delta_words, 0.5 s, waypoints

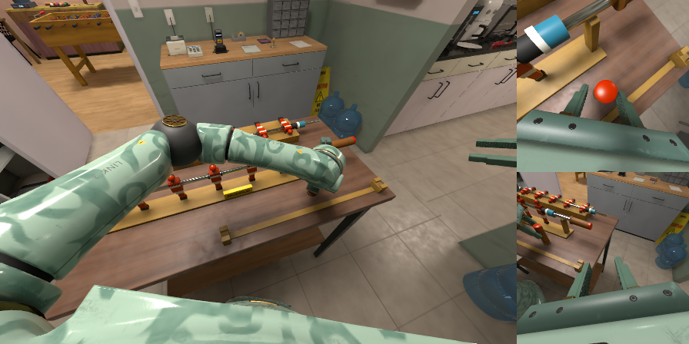R 558 300 318, -52 51 69, 65 -29 70, 42. L 188 449 331, 27 85 45, 86 0 -52, 52. Base. Head 7 50. Camera 521, 0 77 64, 100 0 0

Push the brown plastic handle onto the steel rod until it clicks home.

R right 0 L right 3 down 4 away 5 tipaway 0 close 40 B500500500 E501500
